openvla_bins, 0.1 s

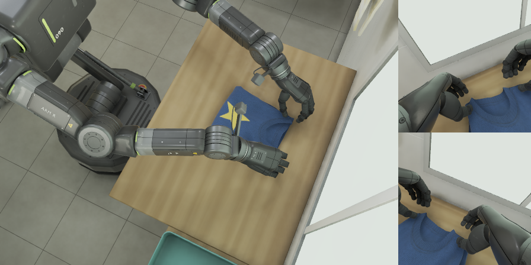R 210 65 1065, 34 11 93, 88 31 -36, 28, tips 15 26 124, 21 68 125, 4 69 125, -13 69 122, -28 71 109. L 278 -50 1105, 6 69 72, -88 -31 37, 28, tips 15 -26 125, 21 -68 125, 4 -68 125, -12 -69 122, -28 -71 109. Base. Camera 1074, -3 -35 -94

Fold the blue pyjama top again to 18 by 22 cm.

128 128 123 127 131 127 74 128 128 128 128 128 128 128 128 128 128 128 128 128 128 128 129 126 124 126 130 127 73 128 128 128 128 128 128 128 128 128 128 128 128 128 128 128 128 128 128
